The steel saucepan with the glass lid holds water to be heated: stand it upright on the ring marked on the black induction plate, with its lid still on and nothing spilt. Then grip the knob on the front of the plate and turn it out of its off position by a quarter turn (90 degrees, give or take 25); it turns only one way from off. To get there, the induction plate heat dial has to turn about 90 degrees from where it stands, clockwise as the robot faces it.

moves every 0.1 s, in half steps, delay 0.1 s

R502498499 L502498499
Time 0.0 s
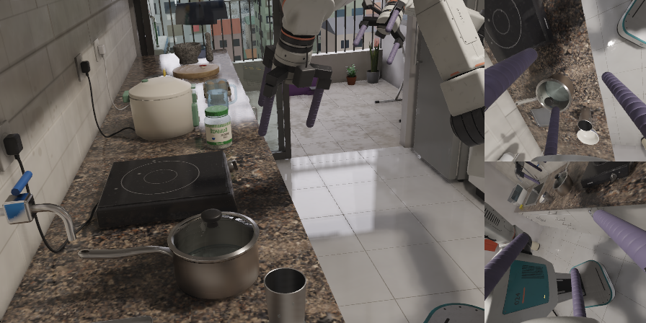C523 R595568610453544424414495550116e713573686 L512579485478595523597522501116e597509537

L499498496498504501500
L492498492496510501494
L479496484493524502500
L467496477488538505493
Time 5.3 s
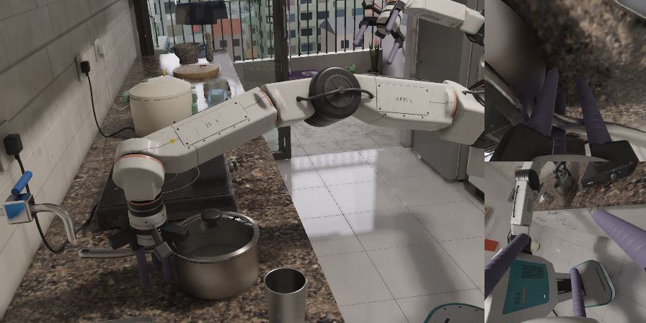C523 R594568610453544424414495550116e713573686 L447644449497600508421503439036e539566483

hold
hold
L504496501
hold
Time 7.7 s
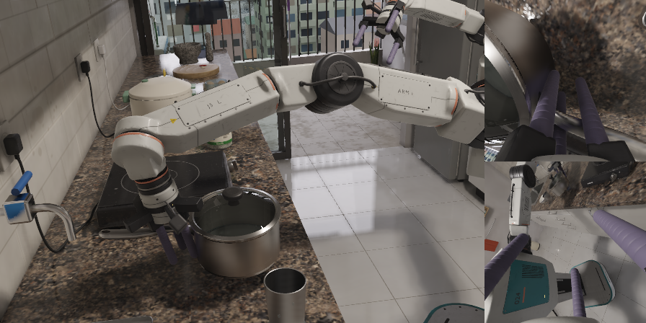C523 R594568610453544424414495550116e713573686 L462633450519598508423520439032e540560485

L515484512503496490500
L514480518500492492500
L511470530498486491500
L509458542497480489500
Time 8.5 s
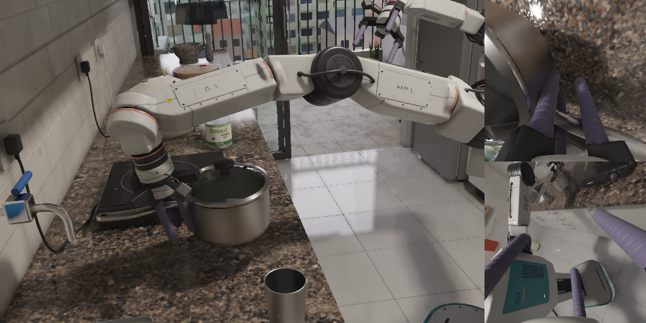C523 R594568610453544424414495550116e713573686 L460623461520598508441519422032e541556489

Re494500498 L500472560500466492500e502496532
L497480564503466490500e501514513
L496490561505466491500e502526501
L494490561506468493500e506522502
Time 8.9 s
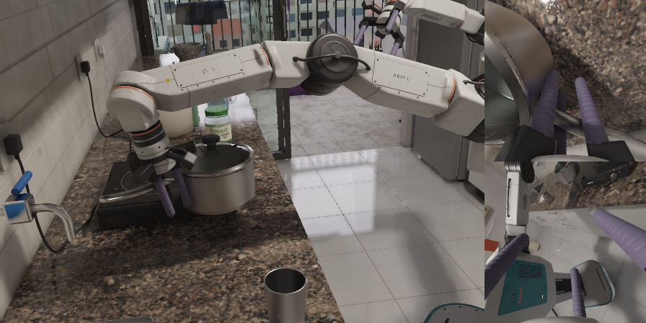C523 R594568610453544423414495550116e713573687 L458618472519598510463516409032e540553496

L496492559508466494500e505522503
L495490559508466494500e505520503
L495492559507466496500e505520503
L493492558507466496500e507518506
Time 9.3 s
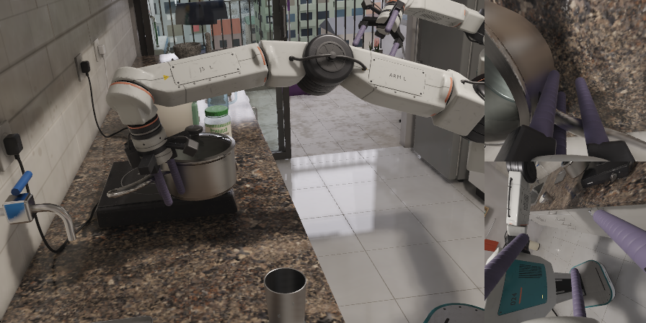C523 R594568610453544424414495550116e713573687 L453618486515598514493516401032e539554501

L492490560507466496500e505518505
L492490560507468496500e507516506
L493494556507468496500e507518506
L489490557509466498500e505516505
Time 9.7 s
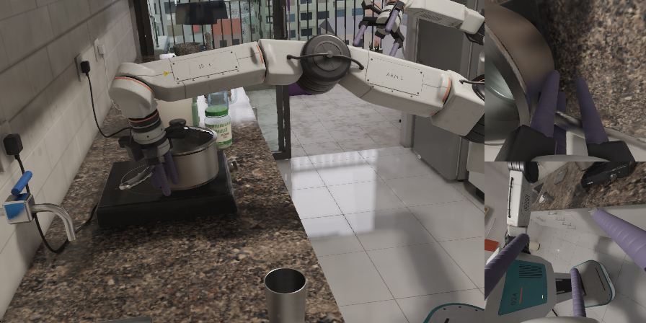C523 R594569610453544424414495550116e713573687 L448618498511598517521514403032e539555506

L489490555509466498500e507514506
L489490555509466498500e506514510
L489496555509468498500e505516512
L490506551508470500500e507518512
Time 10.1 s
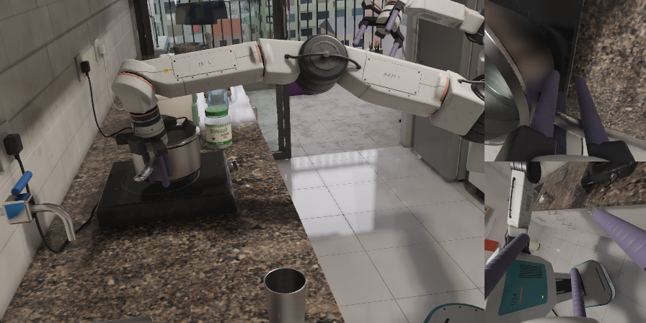C523 R594568610453544424414495550116e713573687 L444618510505598519547514413032e539556511

L496518532508482500500e508516510
L501522511508496500500e505514503
L504516499506500502500e506510500
L505508497504500501500e508508500
